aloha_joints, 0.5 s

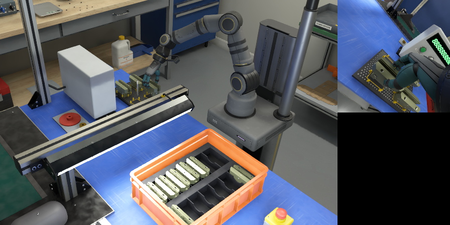R joints 94 19 30 107 34 46 -88, 308 -348 89, -1 0 -100, 100 -1 -1, 35, tips 13 16 105, 18 64 105, 4 64 105. Torso joints 511. Base. Camera 1278 831 1051, -55 -59 -59, -75 66 3
[1.642, 0.338, 0.518, 1.859, 0.590, 0.804, -1.536, 0.43, 0.013, 0.016, 0.105, 0.018, 0.064, 0.105, 0.004, 0.064, 0.105, 0.511, 0.000, 0.000, 0.000]

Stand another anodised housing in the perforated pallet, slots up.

[1.640, 0.359, 0.519, 1.876, 0.597, 0.764, -1.563, 0.25, 0.015, 0.044, 0.096, 0.017, 0.044, 0.100, 0.004, 0.053, 0.102, 0.512, 0.000, 0.000, 0.000]
